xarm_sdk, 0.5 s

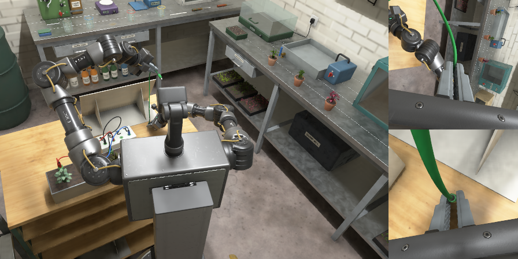R 675 27 26, 45 53 -72, 83 -54 12, 12. L 556 5 485, 38 -64 -67, 14 -67 73, 4. Base. Camera -623 134 1257, 69 -20 -69, -21 -97 7
right.set_servo_cartesian([674.9, 26.9, 26.1, 170.4, -43.2, 63.7])
right.set_gripper_position(91)
left.set_servo_cartesian([555.6, 5.5, 484.5, 132.5, -9.5, 21.9])
left.set_gripper_position(31)
base.move(0.0, 0.0, 0.0)

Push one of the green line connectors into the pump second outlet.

right.set_servo_cartesian([673.8, 26.7, 38.8, 170.4, -43.2, 63.7])
right.set_gripper_position(0)
left.set_servo_cartesian([557.4, 8.7, 473.2, 133.9, -9.1, 21.7])
left.set_gripper_position(1)
